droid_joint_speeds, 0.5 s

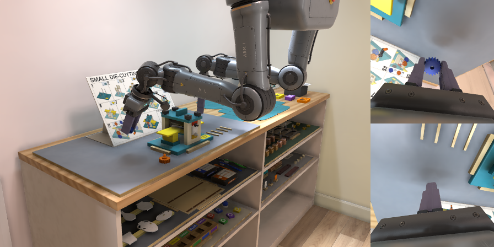R joints 0 -3 -12 100 -11 -96 0, 431 -123 924, 6 5 -100, -38 92 2, 0. L joints -14 -2 0 116 35 -76 -16, 420 303 952, 40 10 -91, -34 94 -4, 34. Torso joints 675. Base. Camera -420 1035 1307, 60 -74 -30, -78 -63 0

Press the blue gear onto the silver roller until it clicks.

[-0.12, 0.37, -0.84, 0.41, 0.33, -0.04, 1.02, 1.00, -0.85, 0.31, -0.81, 0.31, 0.19, 1.82, -0.06, 1.00, -0.001, 0.000, 0.000, 0.000]
